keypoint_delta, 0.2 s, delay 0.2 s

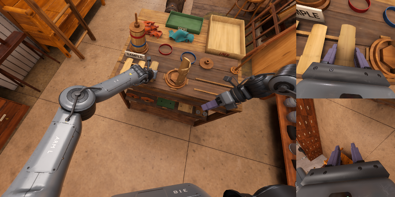R 292 543 164, -58 80 -14, 78 60 19, 34. L 30 688 475, 21 73 65, 96 -1 -29, 53. Base. Camera 1593, 0 93 36, 100 0 0

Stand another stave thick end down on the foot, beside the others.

R437480595501500501500500501 L457474488569443476612458510 B500500500
